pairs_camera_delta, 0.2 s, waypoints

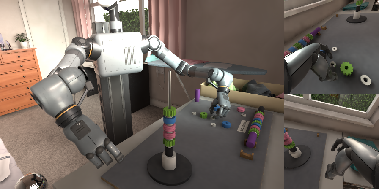R -85 164 490, 32 73 60, 60 33 -73, 30, tips 17 14 108, 27 78 109, 6 44 74, -13 40 67. L 380 117 977, -38 86 34, -14 -42 90, 17, tips 18 -23 107, 26 -69 109, 6 -44 75, -13 -40 67. Base. Camera 489, -5 -94 -34

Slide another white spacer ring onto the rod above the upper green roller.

R: position x=+0 y=+0 z=+0 thumb thumb_x=+0 thumb_y=-1 thumb_z=+0 index index_x=+0 index_y=+0 index_z=+0 middle middle_x=+0 middle_y=+1 middle_z=+0 ring ring_x=+0 ring_y=+0 ring_z=+0 | L: position x=+1 y=+12 z=+2 rotation rx=-0.1 ry=+0.0 rz=-0.2 grip=-3 thumb thumb_x=-1 thumb_y=-3 thumb_z=+1 index index_x=-1 index_y=+4 index_z=+0 middle middle_x=+0 middle_y=+0 middle_z=+0 ring ring_x=+0 ring_y=+0 ring_z=+0 | base forward=+0 left=+0 turn_left=+0.0
